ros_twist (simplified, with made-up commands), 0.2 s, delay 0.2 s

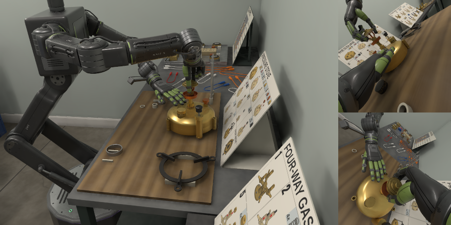R 557 -286 179, 0 1 -100, 18 98 1, 43, tips 15 16 125, 24 76 126, 6 73 125, -10 40 66, -22 39 59. L 466 -181 27, 24 -34 -91, -52 75 -41, 30, tips 55 -104 74, 27 -143 97, 4 -154 101, -18 -145 97, -40 -123 85. Base. Camera 492 -1297 601, -2 89 -46, 100 -1 -5

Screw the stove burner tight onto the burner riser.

right_twist: {linear: {x: 0.003, y: 0.001, z: -0.001}, angular: {x: 0.00, y: 0.00, z: -0.57}}
right_gripper: {position: 0.024}
right_thumb: {thumb_x: -0.001, thumb_y: 0.021, thumb_z: -0.005}
right_index: {index_x: -0.003, index_y: -0.011, index_z: 0.000}
right_middle: {middle_x: 0.001, middle_y: -0.012, middle_z: -0.005}
right_ring: {ring_x: 0.000, ring_y: 0.000, ring_z: -0.006}
right_little: {little_x: 0.003, little_y: 0.000, little_z: -0.006}
left_twist: {linear: {x: 0.002, y: 0.000, z: -0.001}, angular: {x: 0.00, y: 0.00, z: 0.00}}
left_gripper: {position: 0.015}
left_thumb: {thumb_x: 0.000, thumb_y: 0.000, thumb_z: 0.000}
left_index: {index_x: 0.000, index_y: 0.000, index_z: 0.000}
left_middle: {middle_x: 0.000, middle_y: 0.000, middle_z: 0.000}
left_ring: {ring_x: 0.005, ring_y: 0.004, ring_z: 0.001}
left_little: {little_x: 0.000, little_y: 0.000, little_z: 0.000}
cmd_vel: {linear: {x: 0.000, y: 0.000}, angular: {z: 0.00}}
